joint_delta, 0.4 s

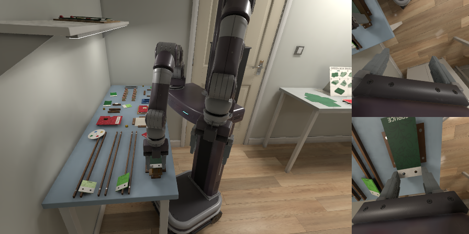R joints -51 52 16 73 0 39 -14, 365 184 53, -1 -1 -100, -91 42 0, 51. L joints 41 3 15 126 0 35 -8, 272 373 220, 1 0 -100, -54 84 0, 94. Torso joints 721. Base. Camera 612 678 586, -49 -73 -48, -85 53 6

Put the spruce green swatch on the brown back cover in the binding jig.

R501513502492500492500493 B500500500
